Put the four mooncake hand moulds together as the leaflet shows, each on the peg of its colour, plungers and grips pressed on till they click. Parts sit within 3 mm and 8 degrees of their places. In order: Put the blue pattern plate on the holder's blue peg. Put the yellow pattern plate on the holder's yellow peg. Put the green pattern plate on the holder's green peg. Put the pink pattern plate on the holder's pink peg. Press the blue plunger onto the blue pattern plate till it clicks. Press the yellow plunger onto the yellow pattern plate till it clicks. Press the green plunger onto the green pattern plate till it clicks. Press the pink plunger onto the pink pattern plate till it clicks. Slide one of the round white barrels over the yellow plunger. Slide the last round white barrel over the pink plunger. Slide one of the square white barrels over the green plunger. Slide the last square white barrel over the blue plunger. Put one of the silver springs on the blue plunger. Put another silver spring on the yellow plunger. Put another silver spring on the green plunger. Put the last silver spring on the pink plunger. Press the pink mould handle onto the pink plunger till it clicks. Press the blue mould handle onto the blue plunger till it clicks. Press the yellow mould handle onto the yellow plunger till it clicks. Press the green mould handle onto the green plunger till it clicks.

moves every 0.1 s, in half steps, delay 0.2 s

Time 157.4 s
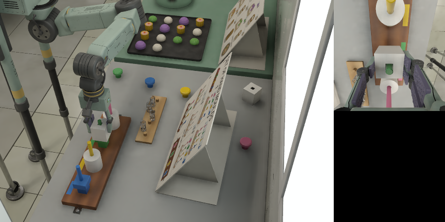C544 R437743487500600500402500521049e461690573

R500536500
R500530500
R499522502
R500514500
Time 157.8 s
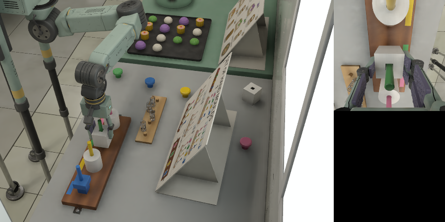C544 R437750487500600500402500521049e462693573

R500510500
R500506500
R500502500
hold
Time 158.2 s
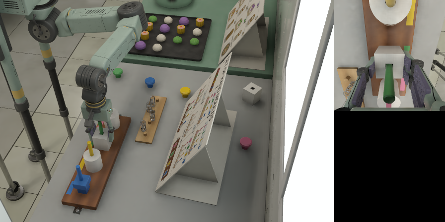C544 R437753487500600500402500521049e463695574

hold
R500502500500500500515
hold
hold
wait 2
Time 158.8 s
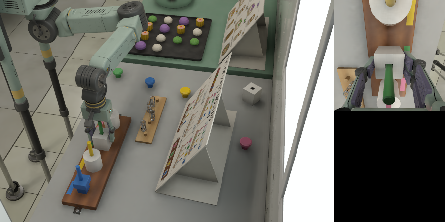C544 R437753487500600500402500521058e463695574

hold
R500486500
R500460500
R500432500e494476499
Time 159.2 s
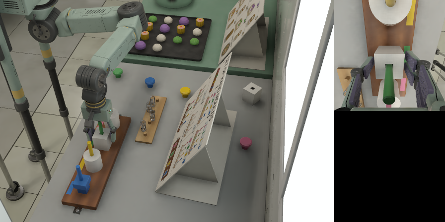C544 R437753487500600500402500521064e463695574

R500408500
R508402507500502500500
R523408521500506500500
R543434538500510500500
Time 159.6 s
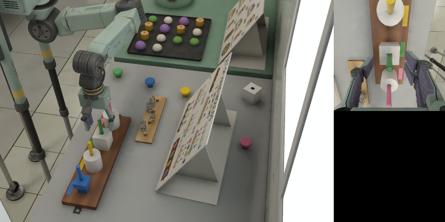C544 R437737487500600499402500521064e462690574

R565462556502512501500
R578482568502512501500
R582492573500512500500
R581496570500514500500
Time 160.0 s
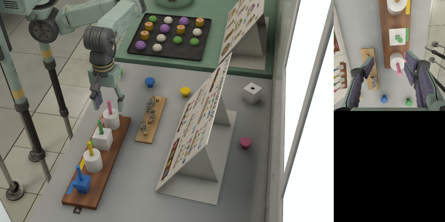C544 R448724496500600499404500529064e462684582

R582498573503514499500
R579500571503514499500e496490568
R581498570501512498500e492486568
R580496569500512500500e494500560
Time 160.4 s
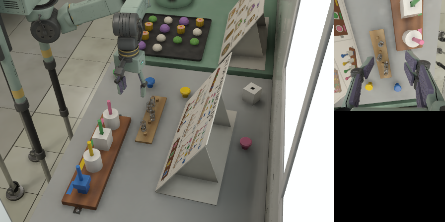C544 R466724512499600500408500539064e464687598

R582498573500514500500
R581498570501514498500
R581498568501512498500e490494540
R585498568501512498500e485482536
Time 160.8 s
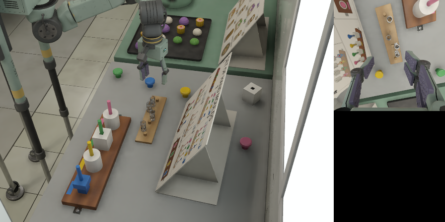C544 R483723528499600499412500548064e463686611

R586498566500514500500e490488524
R588496563500514500500e497500512
R590496557501514498500e502506501
R594496550501514498500e507508485
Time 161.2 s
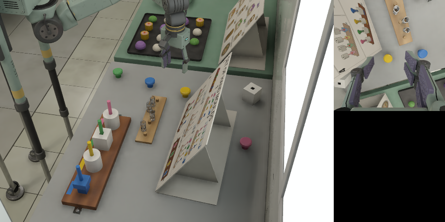C544 R502722542499600499417500556064e460685619

R598494543501512498500
R597494529501512498500
R593492512501512498500
R578492498502510497500
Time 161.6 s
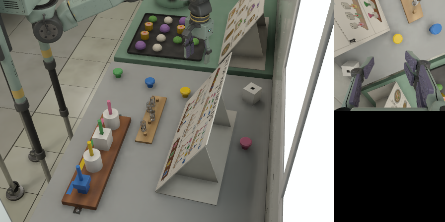C544 R523721553499600499423499564064e462686616

R558494489502508497500
R533496487
R512498491
hold
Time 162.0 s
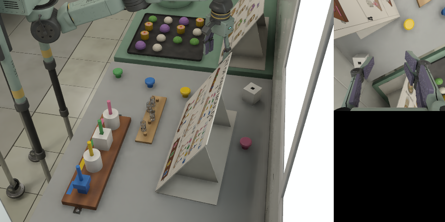C544 R537720553498600500428499569064e464686598

hold
hold
hold
B501500500
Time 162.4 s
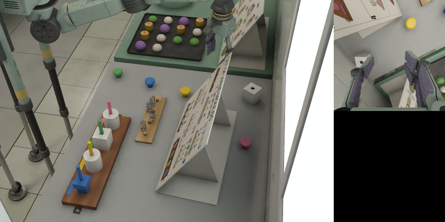C544 R538720553499600500428499569064e463686595

B509500500
B524500500
B539500500
B550500500
B554500500
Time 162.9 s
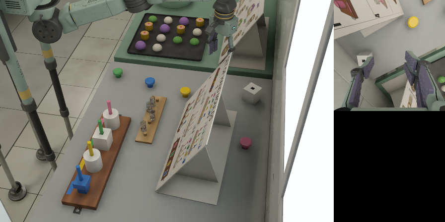C544 R542719552500600500428500569064e468686594

B551500500
B542500500
B528500500
B512500500
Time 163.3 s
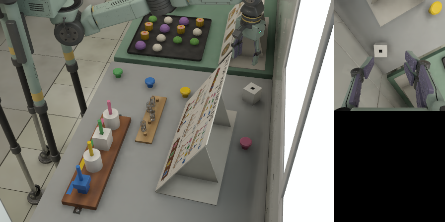C544 R564720547499600500428499569064e489686589

hold
hold
hold
hold
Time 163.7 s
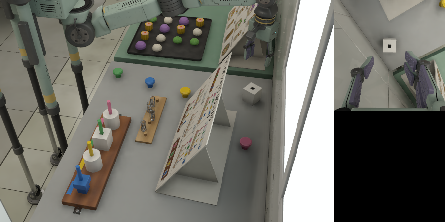C544 R572720545499600500428499569064e497686587

hold
hold
R500520500
R500542500
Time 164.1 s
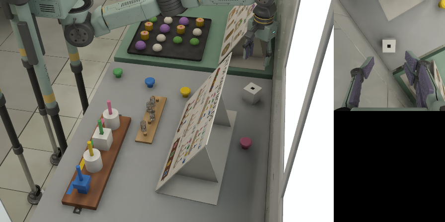C544 R571720545500600500428500569064e496686587

R502562501
R502572501
R500570500
R500562500
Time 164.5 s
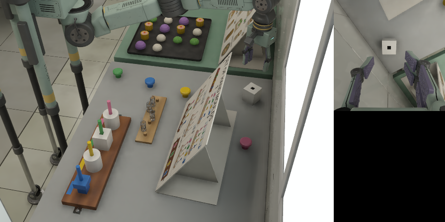C544 R571728545500600500428499569064e498690591

R500548500
R500532500
R500516500
hold
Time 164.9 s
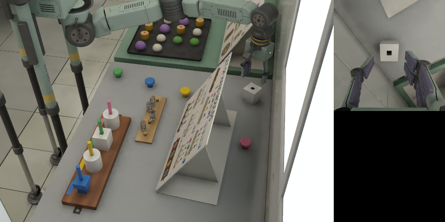C544 R571741545500600500428499569064e499696596

hold
hold
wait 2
R497500501
hold
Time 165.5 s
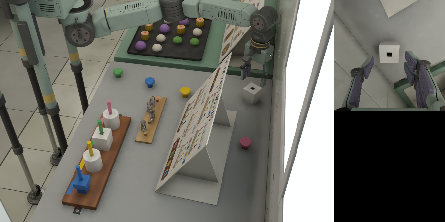C544 R571743545500600500428500569064e499697597

hold
hold
R502520501498500499500
R503540499
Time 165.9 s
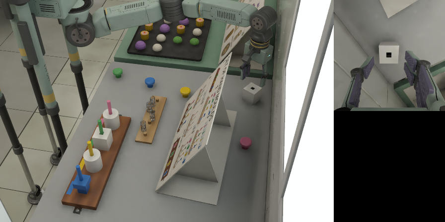C544 R571743545500600500428500569064e499697597

R503554499
R501556498500502500500
R500546500
R500534500
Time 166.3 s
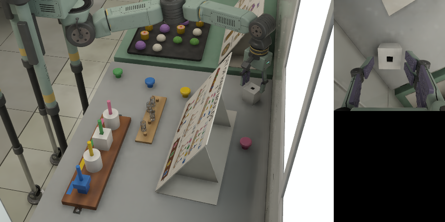C544 R572752545500600500428500569064e500701599

R500516500
hold
hold
R500500500500500500480
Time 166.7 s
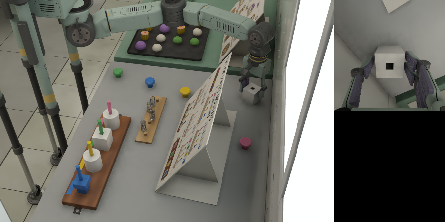C544 R572758545500600500429500570064e500705600

hold
hold
hold
hold
hold
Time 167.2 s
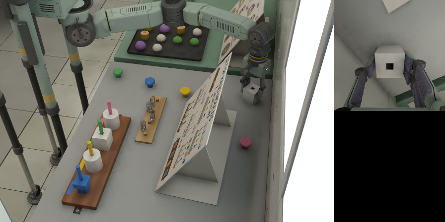C544 R572758545500600500429500570050e500705600

R500496500500500500493
R500472500500498500504
R500442500
R497414501501496498500
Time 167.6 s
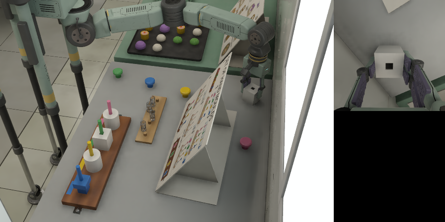C544 R572758545500600500429500570049e500704600

R497396501500494500500
R496390502500492500500
R493388503500492500500
R486392508502492501500
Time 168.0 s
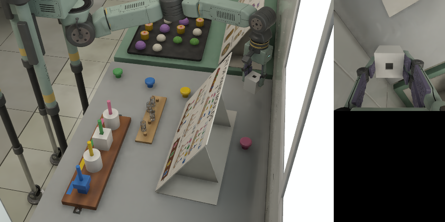C544 R571741545501600500426501568049e499696598

R474402512502492501500
R448442520500494500500
R423484530500494500500
R405504536499492502500
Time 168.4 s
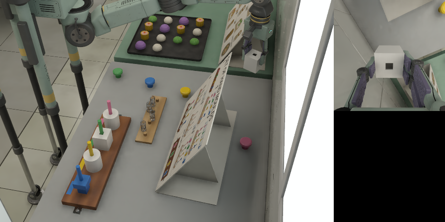C544 R568718547500600500422500563049e496684594

R396506533498492503500
R388504526500492504500
R387504516501494503500
R389504498501492503500
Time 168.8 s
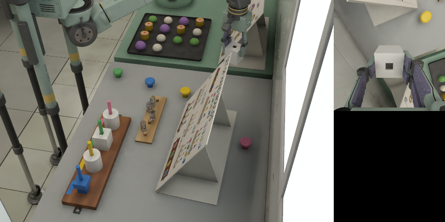C544 R549716553502600500419502559049e491682618

R392504477500492504500
R397504454500492504500
R404504442499492502500
R408502432499494502500
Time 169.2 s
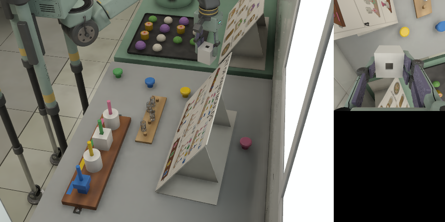C544 R525716553502600500416501554049e485681630

R414502426499494502500
R418502420499492502500
R421502415499492502500
R425502412499492502500e521490426
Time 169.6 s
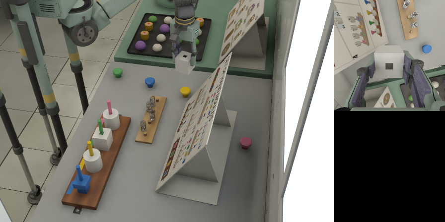C544 R506717540501600500413501550049e485677625

R429502413499492502500e530510420
R430502411497494501500e524506414
R430502411497494501500e509490412
R430500411500492500500e510502406
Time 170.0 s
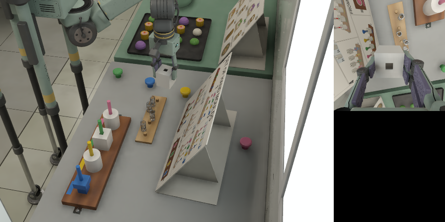C544 R489717521501600501410500544049e490674609

R432500412500492500500e510510399
R432502412497492501500
R430502411497492501500e489496402
R430500411498494499500e487512394
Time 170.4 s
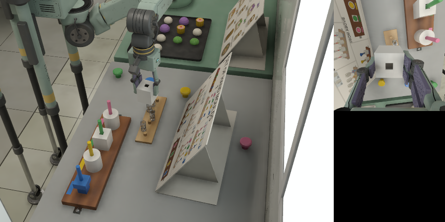C544 R474717502501600501408500539049e492674588

R432502412498494499500e482514395
R430502411497492501500
R431500414497492501500
R432500412498492499500
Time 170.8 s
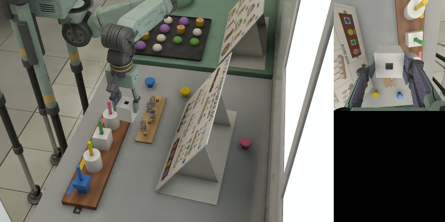C544 R459718482501600500406501534049e489675565

R432500412498492499500
R431500409498494499500
R431502409497494501500
R436502417497492501500
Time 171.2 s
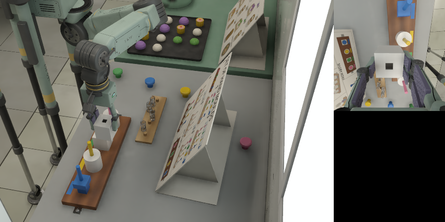C544 R444718464501600501404501528049e479674545

R442502423498494499500
R455510442498496499500
R476520467
R492516486497498501500
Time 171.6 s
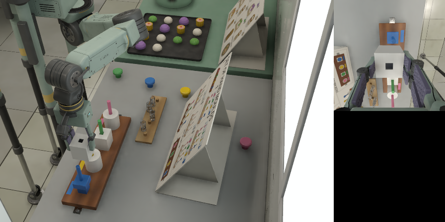C544 R430718445501600501403500523049e463676526

hold
hold
R502524501
R503548499
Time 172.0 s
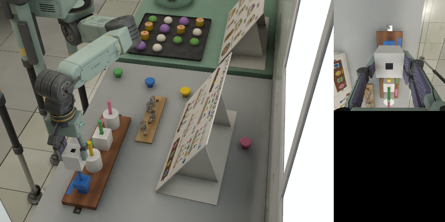C544 R426721441501600500402501522049e460677523

R503562499
R500560500
R499550502
R500534500
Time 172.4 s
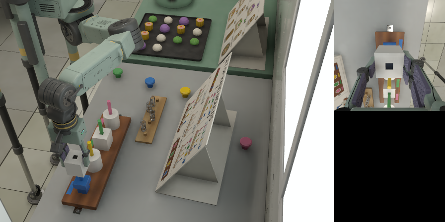C544 R427729440501600500402501522049e462681523

R500524500
R500520500
R500524500
R500528500
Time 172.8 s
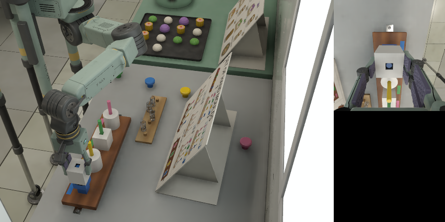C544 R427738441501600500402501522049e464685523

R501530498
R500532500
R500534500
R500536500
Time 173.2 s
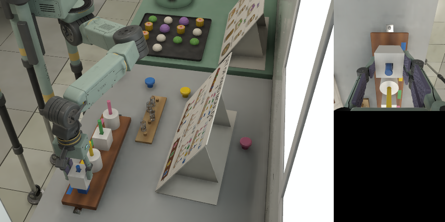C544 R427744440501600500402501522049e465687522

R502530501
R502524501
R500516500
R498510499
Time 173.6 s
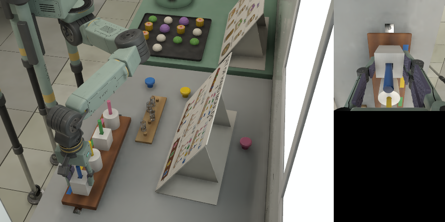C544 R427751441501600500402501522049e466691522

hold
hold
R500506500500500500514
hold
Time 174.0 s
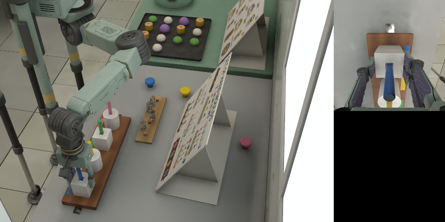C544 R427753440500600500402501522049e466691522

hold
hold
hold
hold
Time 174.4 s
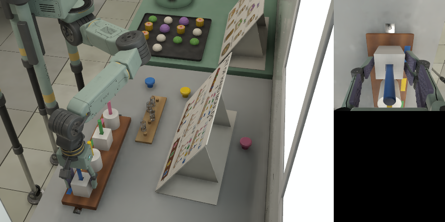C544 R427754440500600500402500522063e466692522

R500486500
R500462500
R498434499
R498410499
R505404508
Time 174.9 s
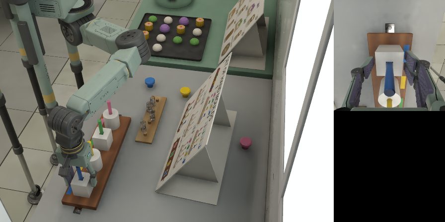C544 R427750440500600500402500522063e466690522

R516414524
R531436545
R547464568
R557488584
